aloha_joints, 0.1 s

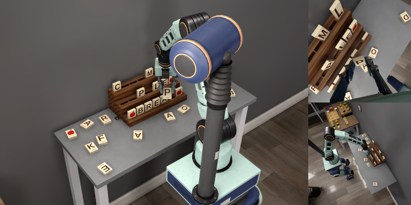R joints 4 21 -11 113 -9 35 34, 497 -151 141, 15 -19 -97, -66 -75 5, 39. Torso joints 383. Base. Camera -667 789 1245, 63 -47 -62, -59 -80 0
[0.066, 0.371, -0.188, 1.976, -0.149, 0.609, 0.594, 0.28, 0.383, 0.000, 0.000, 0.000]

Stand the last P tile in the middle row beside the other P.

[-0.006, 0.305, -0.210, 2.116, -0.304, 0.311, 0.566, 0.22, 0.383, 0.000, 0.000, 0.000]
